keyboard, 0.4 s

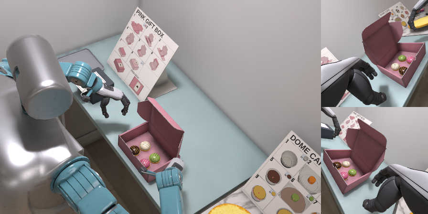R 164 1203 762, -13 97 18, 55 -8 83, 50, tips 15 14 124, 21 79 125, 4 79 125. L -35 1203 1030, 14 98 -17, -95 9 -28, 50, tips 15 -14 124, 21 -79 125, 4 -79 125. Base. Camera 1319, 9 74 67, 99 -11 0

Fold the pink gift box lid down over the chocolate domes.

R> d19 r11 w14 i8 q10 j10 L> d18 r10 w15 k12 e10 l5
